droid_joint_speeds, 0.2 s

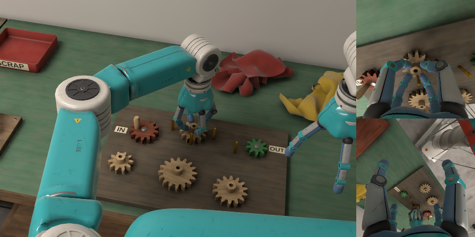R joints 100 51 -60 119 114 -99 3, 331 -120 244, 0 0 -100, 0 100 0, 126, tips 0 -73 123, 72 0 123, 0 72 123, -72 0 123. L joints 85 30 -74 63 -91 86 -16, 567 120 52, 0 -1 -100, 41 -91 0, 28, tips 0 21 123, 20 0 122, 0 -20 122, -20 0 122. Torso joints 428. Camera -208 138 843, 71 2 -71, 7 -100 4

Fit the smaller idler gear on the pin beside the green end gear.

[0.00, 0.00, 0.00, 0.00, 0.00, 0.00, 0.00, 0.00, 0.000, 0.000, 0.000, 0.000, 0.000, 0.000, 0.000, 0.000, 0.000, 0.000, 0.000, 0.000, -0.02, 0.01, -0.01, 0.02, -0.01, -0.02, 0.01, 0.84, 0.000, -0.022, -0.012, -0.036, 0.000, -0.019, 0.000, 0.036, -0.019, 0.036, 0.000, -0.019, 0.000]
